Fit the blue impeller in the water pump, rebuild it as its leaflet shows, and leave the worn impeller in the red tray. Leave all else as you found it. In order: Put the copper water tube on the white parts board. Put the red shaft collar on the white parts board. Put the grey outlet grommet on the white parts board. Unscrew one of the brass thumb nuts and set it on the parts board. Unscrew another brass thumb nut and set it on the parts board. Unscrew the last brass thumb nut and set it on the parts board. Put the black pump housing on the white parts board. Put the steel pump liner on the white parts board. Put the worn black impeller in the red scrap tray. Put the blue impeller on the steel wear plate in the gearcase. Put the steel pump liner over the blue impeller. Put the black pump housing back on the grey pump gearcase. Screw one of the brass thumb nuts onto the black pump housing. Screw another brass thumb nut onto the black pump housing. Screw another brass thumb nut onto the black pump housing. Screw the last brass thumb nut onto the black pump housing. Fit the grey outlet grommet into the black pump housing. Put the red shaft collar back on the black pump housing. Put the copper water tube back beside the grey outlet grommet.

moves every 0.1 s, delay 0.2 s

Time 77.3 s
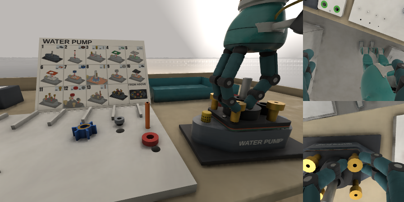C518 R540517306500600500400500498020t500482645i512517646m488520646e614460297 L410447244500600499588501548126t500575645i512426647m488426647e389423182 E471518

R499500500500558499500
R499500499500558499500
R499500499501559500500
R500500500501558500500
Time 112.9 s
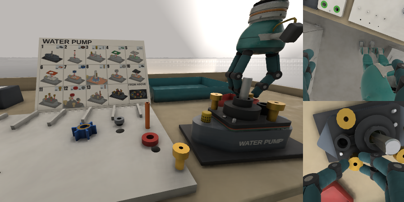C518 R558517326500600500400500495015t500485644i512516646m488516646e622451287 L410447244500600499588501548126t500575645i512426647m488426647e389423182 E471518

hold
hold
R500500499500500500500
hold
hold
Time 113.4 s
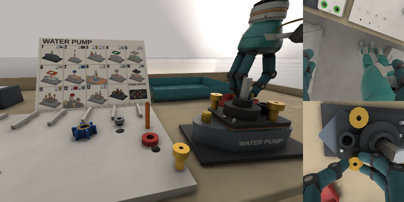C518 R558517326500600500402500479015t500484644i512516646m488516646e622451286 L410447244500600499588501548126t500575645i512426647m488426647e389423182 E471518

hold
R500500500500500500500
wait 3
Rt500513495m500491497
R499500499500502500500t500506498i500495499m500496499
R499500498499506500500t500499500i500501500m500501500
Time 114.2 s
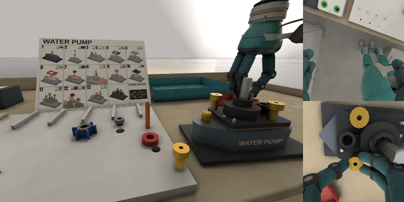C518 R558518326500600501402500478014t500485644i512516646m488516646e622451287 L410447244500600499588501548126t500575645i512426647m488426647e389423182 E471518

R499500498499517500500t500499500i500502500m500502500
R499500498500530500500t500499500
R499500498501540500500
R500500499500545500500
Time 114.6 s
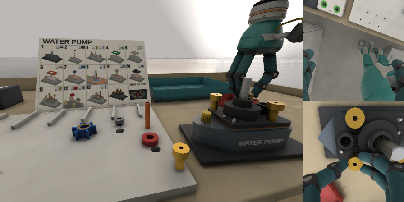C518 R558517326500600500400500491018t500482644i512517646m488518646e622451287 L410447244500600499588501548126t500575645i512426647m488426647e389423182 E471518

R500500500500546499500t500501499
R500500500500546499500
R500500499500547500500m500498499
R500500499501547500500m500498499
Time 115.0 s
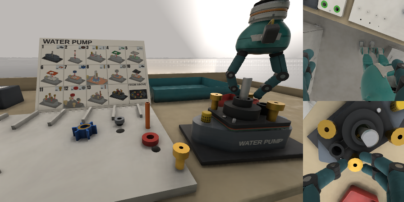C518 R558517325500600500415500553020t500482644i512518646m488520646e622452287 L410447244500600499588501548126t500575645i512426647m488426647e389423182 E471518

R499500499501547499500
R499500499500547499500m500497499
R499500500500546500500
R500500500500543500500m500497499
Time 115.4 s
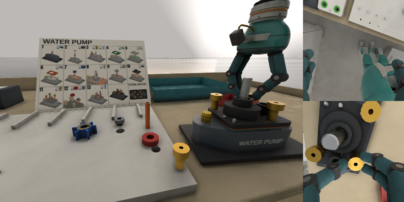C518 R558517325500600500471500596020t500482644i512518646m488520646e622452287 L410447244500600499588501548126t500575645i512426647m488426647e389423182 E471518

R501500499500527500500m500497499
R501500499500510500500
Rm500497499
Ri500498499m500496500
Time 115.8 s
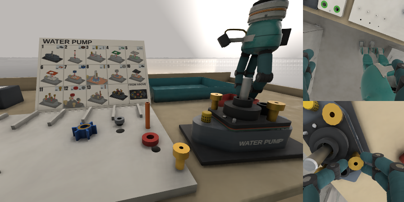C518 R557517325500600500528500596020t500482644i512519646m488520646e622452287 L410447244500600499588501548126t500575645i512426647m488426647e389423182 E471518

Rt500500502i500501500m500501501
R499500500500499500500t500501502m500502501
R499500500500498500500t500502501
R500500500500497500500t500503498i500495499m500495499
R500500500500494500500t500509495i500490497m500490497
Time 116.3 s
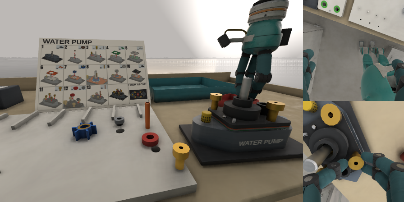C518 R557517325500600500529500596021t500483645i512521646m488521646e622452287 L410447244500600499588501548126t500575645i512426647m488426647e389423182 E471518

R500500500500484500500t500513494i500487496m500486496
R500500500500472500500m500488496
R500500499500462501500t500513495i500487496m500488496
R500500499500456501500i500488496
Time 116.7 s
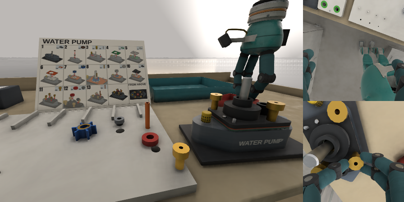C518 R558518325500600500511500599017t500484644i512518646m488518646e622452287 L410447244500600499588501548126t500575645i512426647m488426647e389423182 E471518

R500500499499454500500
R500500500499453500500
R499500500499453500500
R499500499500454501500
